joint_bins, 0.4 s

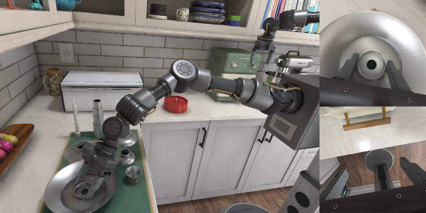R joints 158 -8 -136 87 -28 70 -162, 457 5 338, 0 0 -100, 0 -100 0, 110. L joints 122 68 94 64 25 13 65, -23 973 35, -36 50 -79, 82 57 -1, 59. Torso joints 705. Camera -456 883 532, 86 -26 -44, -25 -97 8

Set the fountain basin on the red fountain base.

128 128 128 128 128 128 128 255 138 101 100 162 152 111 115 114 128
